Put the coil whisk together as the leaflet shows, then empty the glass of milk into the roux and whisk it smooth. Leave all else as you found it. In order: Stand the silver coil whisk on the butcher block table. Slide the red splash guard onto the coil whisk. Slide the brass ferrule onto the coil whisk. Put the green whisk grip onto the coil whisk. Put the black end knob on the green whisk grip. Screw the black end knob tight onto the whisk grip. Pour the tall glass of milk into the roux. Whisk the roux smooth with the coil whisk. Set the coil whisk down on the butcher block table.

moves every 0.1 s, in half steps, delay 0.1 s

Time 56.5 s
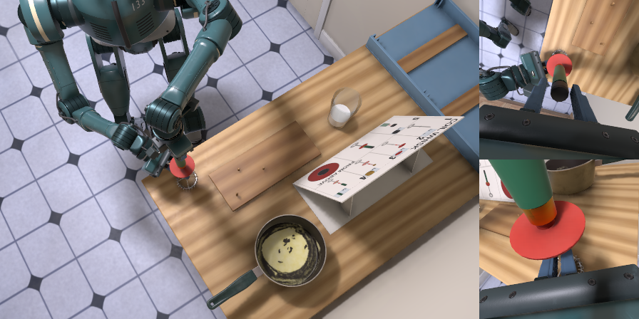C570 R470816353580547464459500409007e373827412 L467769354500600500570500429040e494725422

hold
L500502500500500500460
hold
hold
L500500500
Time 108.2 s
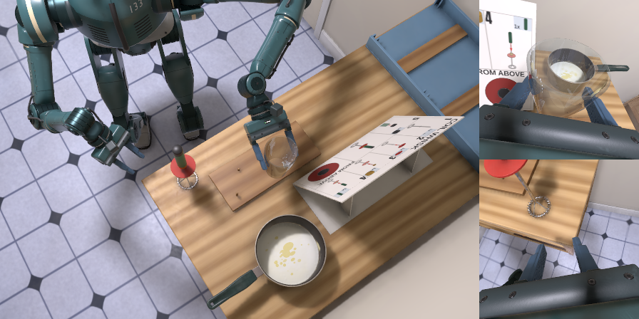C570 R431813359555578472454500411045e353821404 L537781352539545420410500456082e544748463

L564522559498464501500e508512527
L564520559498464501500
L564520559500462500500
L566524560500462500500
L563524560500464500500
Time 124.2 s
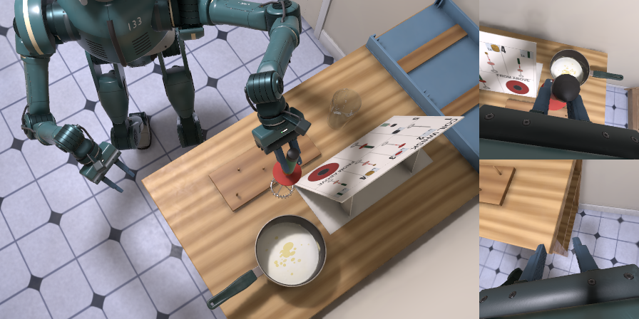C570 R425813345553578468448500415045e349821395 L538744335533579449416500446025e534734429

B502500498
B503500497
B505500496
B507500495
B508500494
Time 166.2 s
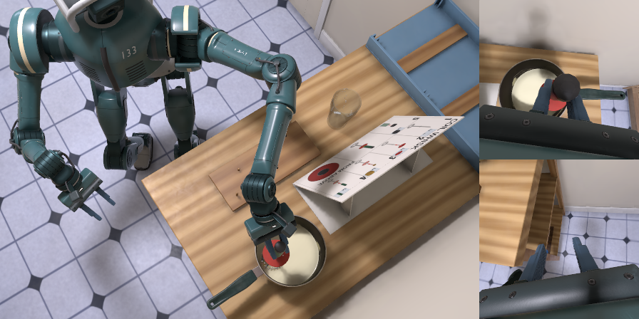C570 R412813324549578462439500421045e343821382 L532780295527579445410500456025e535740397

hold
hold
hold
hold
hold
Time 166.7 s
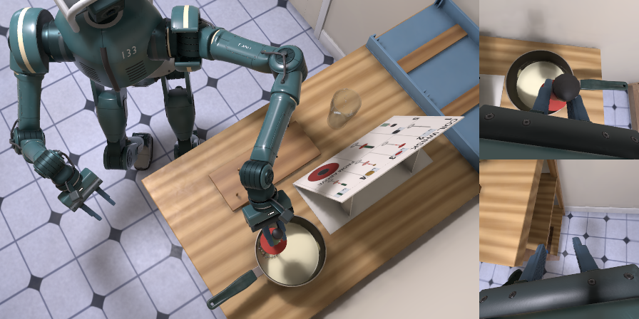C570 R412813324549578462439500421045e343821382 L531780298527579445410500456025e536740399

L505498506
L533498532
L565496556
L591496538
L597498497
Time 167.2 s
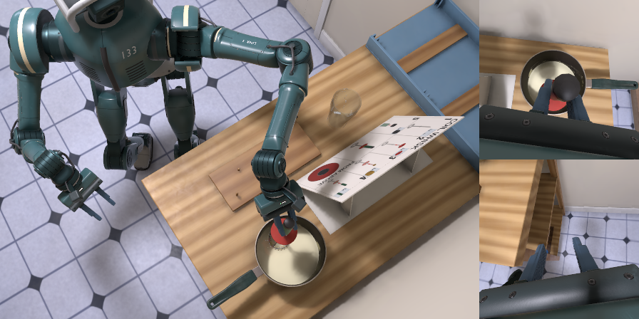C570 R412813324549578462439500421045e343821382 L544780306527579445410499456025e542745408

L580502450
L551500416
L504498402
L463500405
L422500434e443486435
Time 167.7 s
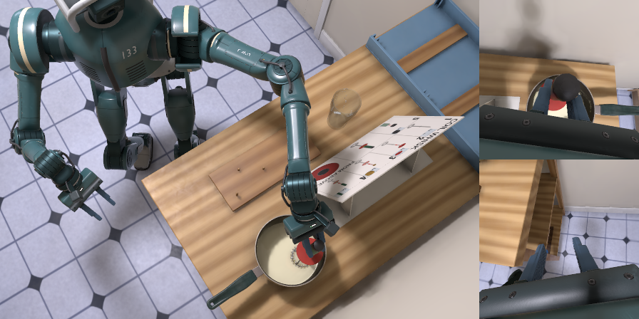C570 R412813324549578462439500421045e343821382 L553780286527579445410500455025e531744390

L401500471e469478476
L402500521
L422498562
L462500591
L504498599e563518583
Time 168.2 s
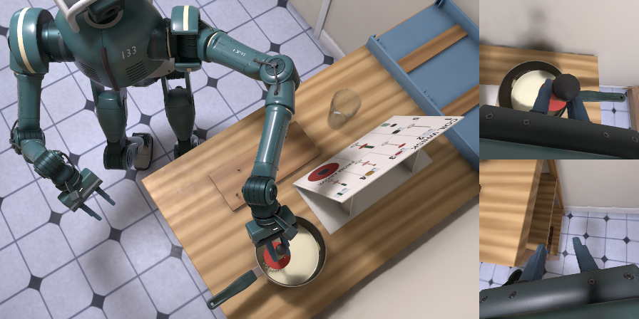C570 R412813324549578462439500421045e343821382 L532780290527579445410500456025e531740392

L550498583e558534577
L583496554e542532559
L597498510e517518522
L592498465
L561500426
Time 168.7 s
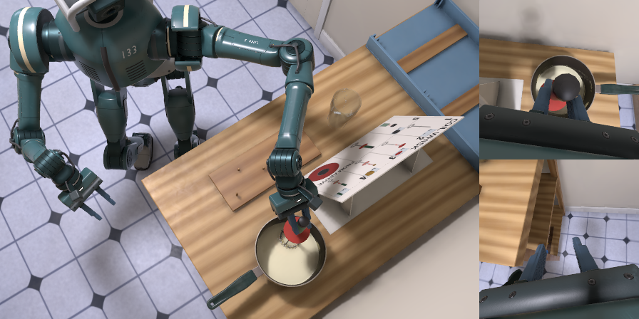C570 R412813324549578462439500421045e343821382 L552780302526579445410499456025e542745406

L524500405
L476500405
L435500421
L408500461
L400500503
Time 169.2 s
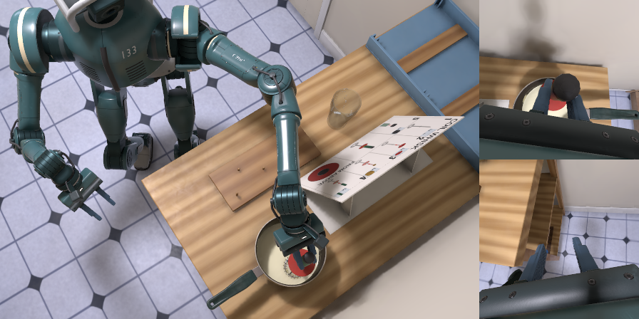C570 R412813324549578462439500421045e343821382 L547780282527579445411500455025e529744388

L417500550e524476540
L446500583e544480565
L494498599
L536498594
L574498564
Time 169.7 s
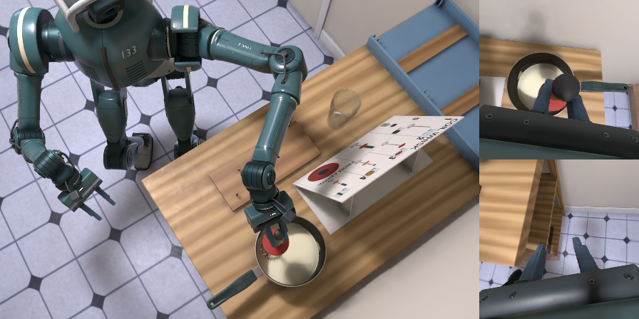C570 R412813324549578462439500421045e343821382 L534780299527579445410500456025e536741399

L595498527
L594498477
L578500438
L536498410
L493498401
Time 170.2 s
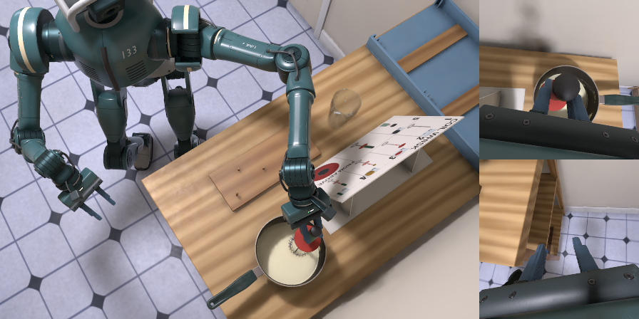C570 R412813324549578462439500421045e343821382 L556780297527580445410499456025e540745403

L446500415e433488418
L415500445
L401500491
L408500535
L437498575
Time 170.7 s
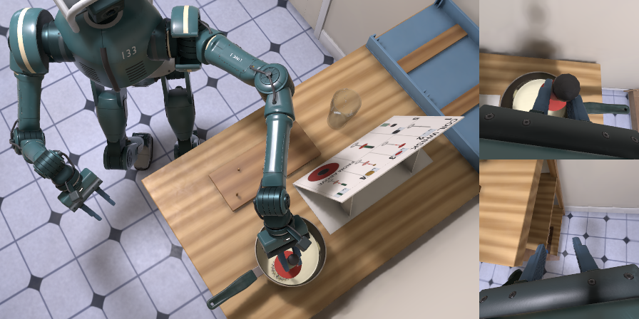C570 R412813324549578462439500421045e343821382 L538780283528578445410500455025e527742387

L476498595
L524498595e563524583
L562498578
L591498538
L599498496
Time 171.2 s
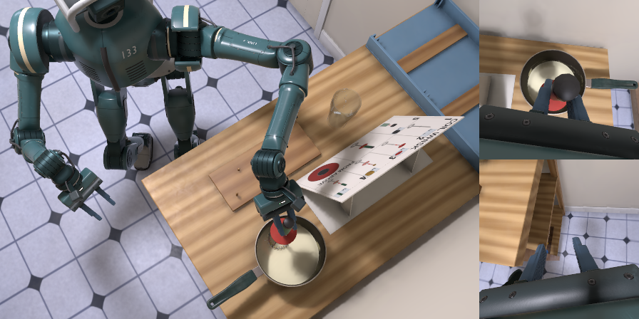C570 R412813324549578462439500421045e343821382 L541780305527579445410500456025e541744406

L583500450
L554498417
L507498403
L464500406
L423500436
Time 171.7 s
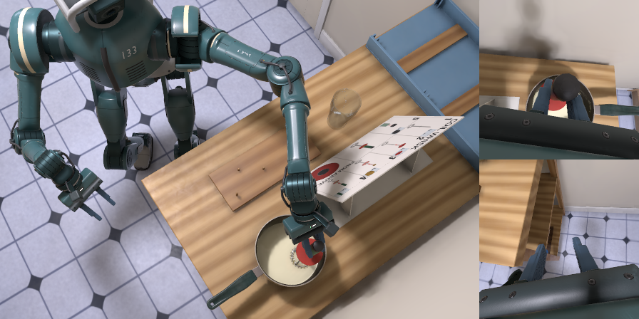C570 R412813324549578462439500421045e343821382 L554780288527579445410500456025e535745395

L402500473e470480475
L405500522e504472518
L423500561
L465500591
L507498602
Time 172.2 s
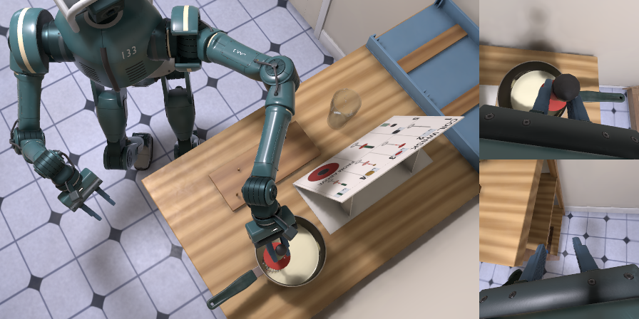C570 R412813324549578462439500421045e343821382 L532780290527579444410500456025e531740392

L551498584
L583498554
L597498510
L594498467
L561498426e463486435
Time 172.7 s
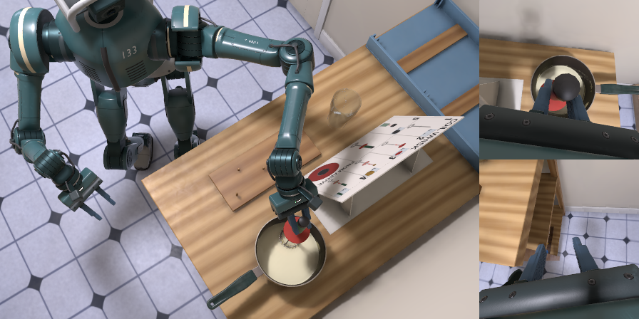C570 R412813324549578462439500421045e343821382 L552780302526579445410499456025e542745406

L529498408
L509500437
L501500479
L502500499
hold
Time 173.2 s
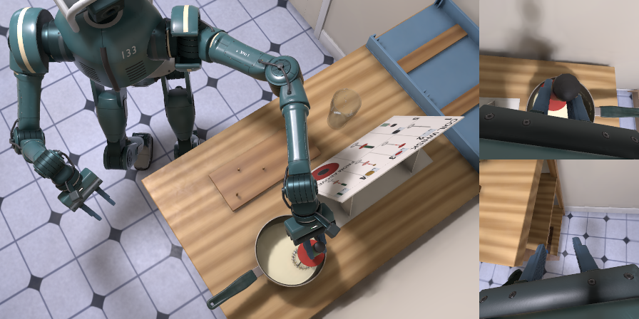C570 R412813324549578462439500421045e343821382 L557780290527579445410500455025e534744394

hold
hold
hold
hold
hold
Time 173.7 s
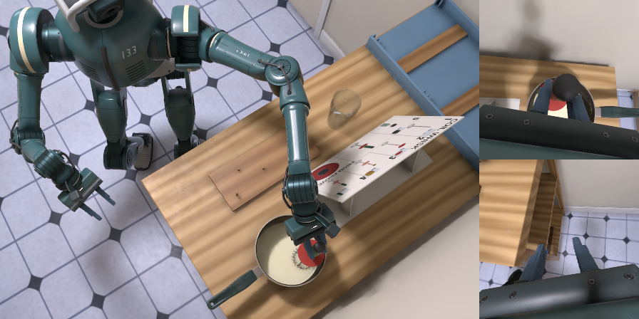C570 R412813324549578462439500421045e343821382 L556780290527579445410500455025e534744394

L490496503
L476490509
L460482514
L450474517
L454460516
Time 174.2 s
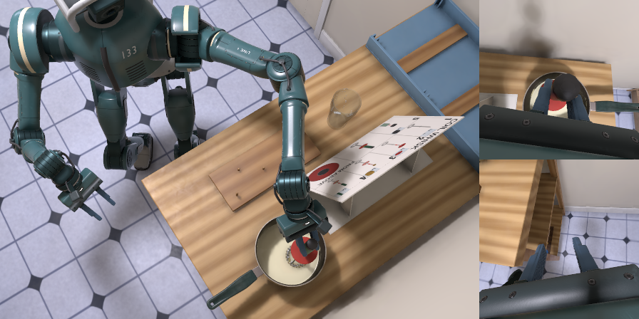C570 R412813324549578462439500421045e343821382 L550778292527579445410500456025e535743396

L466448512
L481438505
L493438501
L498448501
L500466500
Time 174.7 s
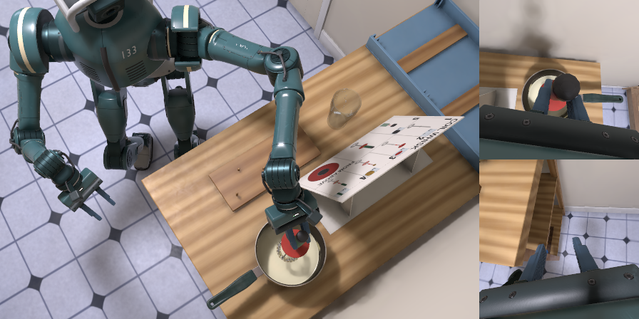C570 R412813324549578462439500421045e343821382 L544764294527579445410500456025e533737396

L500482500
hold
hold
hold
hold
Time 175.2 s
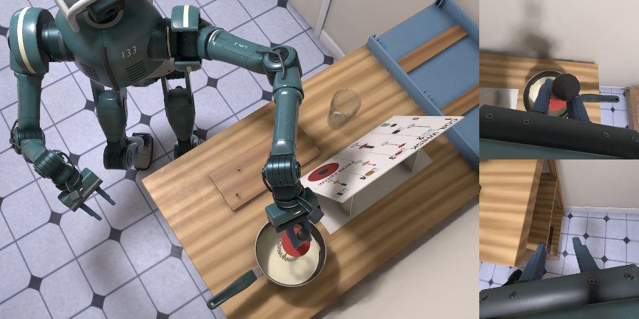C570 R412813324549578462439500421045e343821382 L544760294527579445410500456025e532736396

hold
hold
hold
L500498500
hold
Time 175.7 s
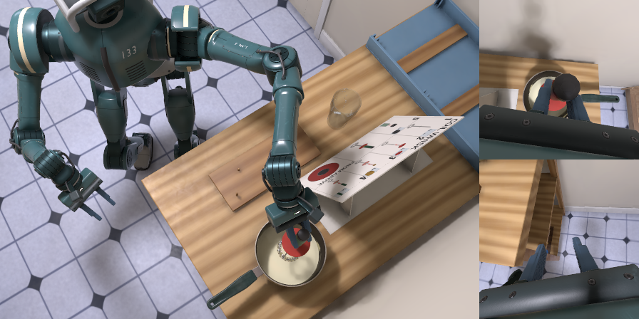C570 R412813324549578462439500421045e343821382 L544761294527579445410500456025e532736396

hold
hold
hold
hold
hold
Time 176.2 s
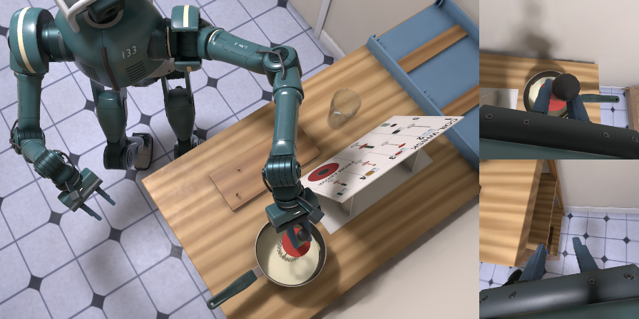C570 R412813324549578462439500421045e343821382 L544760294527579445410500456025e532736396

L500486500
L498474501
L488456504e486476498
L473448508499502498500
L444458516499504498500
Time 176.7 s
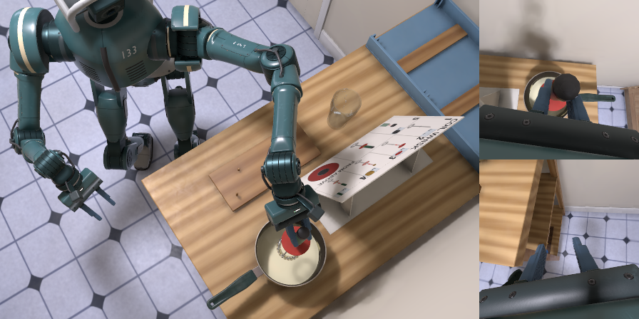C570 R412813324549578462439500421045e343821382 L542754294527579445410500456025e530733396

L422482524500506500500
L411494527500508500500
L409498526500510500500
L409508526500510500500
L411522522500510500500e497490505
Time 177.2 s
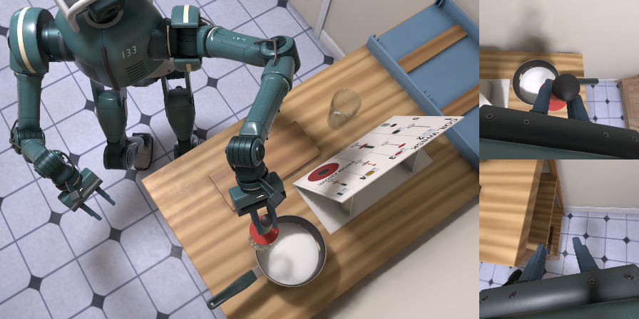C570 R412813324549578462439500421045e343821382 L520750300523579443407500462025e530729399

L420544515500510500500
L431560509501510502500
L444576503501510502500
L453580502502510499500
L464576500502506499500
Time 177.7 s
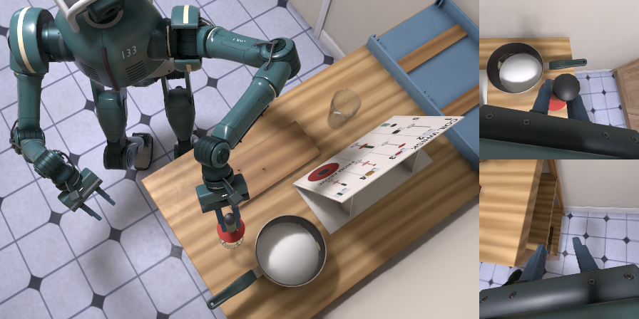C570 R412813324549578462439500421045e343821382 L501766303518579441404500471025e530730398

L477566500501504502500
L490552500e502510496
L498538501
L498522501
L498516501
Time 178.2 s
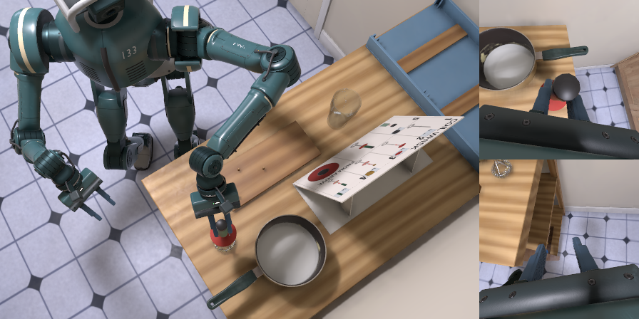C570 R412813324549578462439500421045e343821382 L497781302516579441404500473025e531734396

L501508502
hold
L502508499
hold
hold
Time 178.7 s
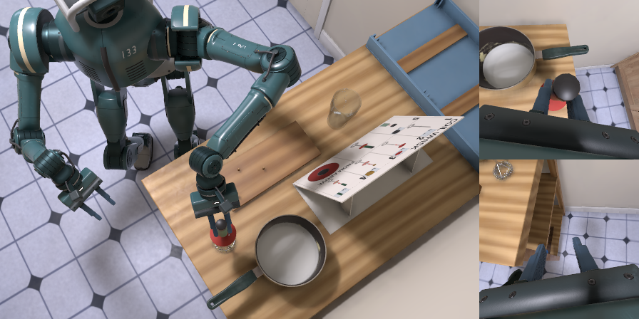C570 R412813324549578462439500421045e343821382 L497781303516579441404500474025e531735396

hold
hold
L502510499502500499540
L502510499502500499540
L502504499500500500536
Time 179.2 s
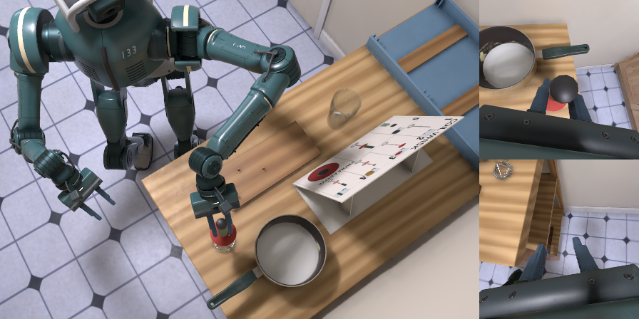C570 R412813324549578462439500421045e343821382 L497782302517579441404501474033e531735395

hold
hold
hold
hold
L497496510
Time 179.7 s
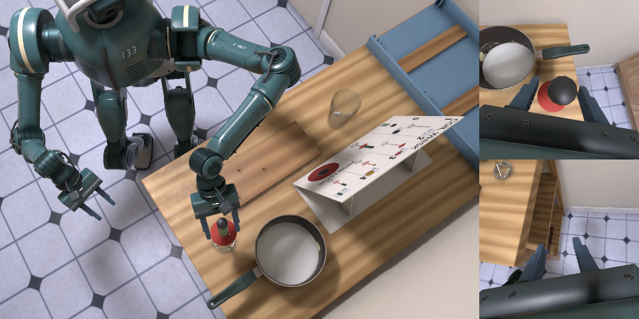C570 R412813324549578462439500421045e343821382 L497782302516579441404500474065e531735395

L495492519
L491484537
L487478551
L485474558
L485476555
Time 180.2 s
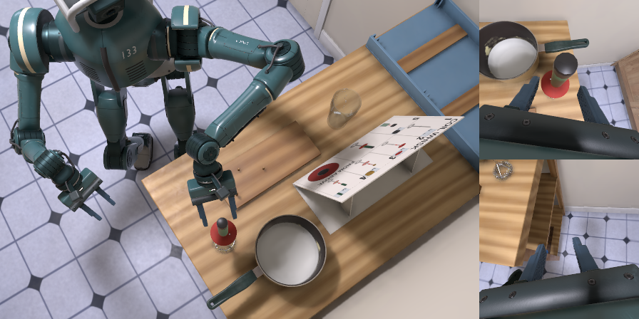C570 R412813324549578462439500421045e343821382 L494778312516579441404500474065e533734400

L489486541
L493496526
L496502514
hold
hold
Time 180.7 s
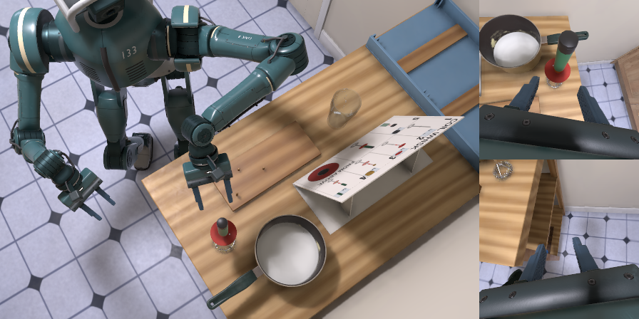C570 R412813324549578462439500421045e343821382 L492776320516579441404500474065e536734404

hold
hold
hold
L499500498e496492501
hold
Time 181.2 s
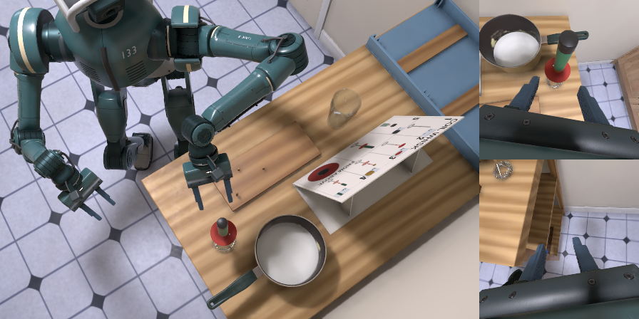C570 R412813324549578462439500421045e343821382 L492776320516579441404500474065e536734404

hold
hold
hold
hold
hold
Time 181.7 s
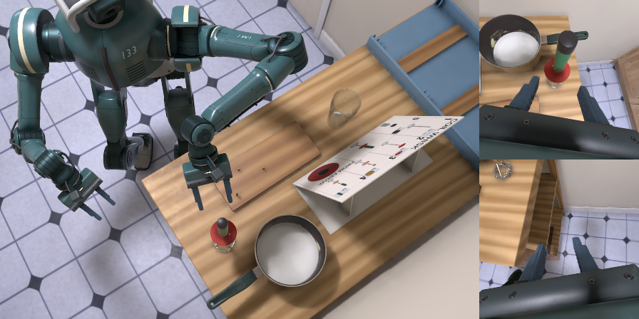C570 R412813324549578462439500421045e343821382 L492776320516579441404500474065e536733404

hold
hold
hold
hold
hold
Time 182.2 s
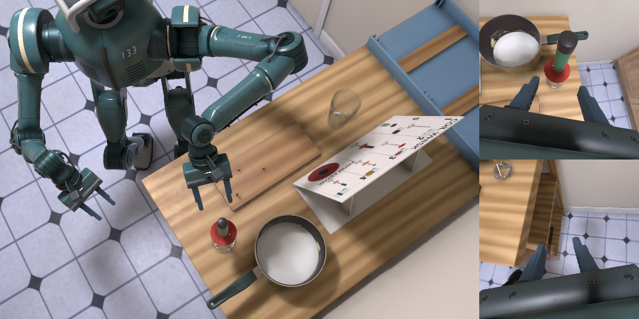C570 R412813324549578462439500421045e343821382 L492776320516579441404500474065e536733404

hold
hold
hold
hold
hold
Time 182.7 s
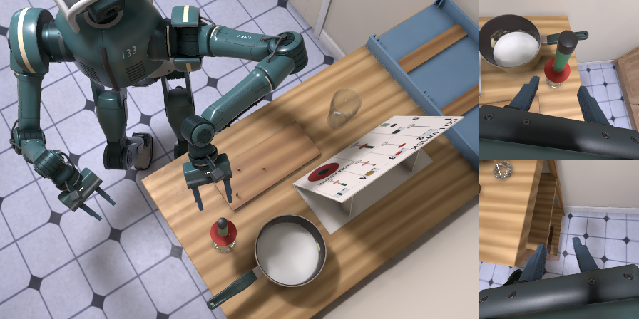C570 R412813324549578462439500421045e343821382 L492776320516579441404500474065e536733404

done
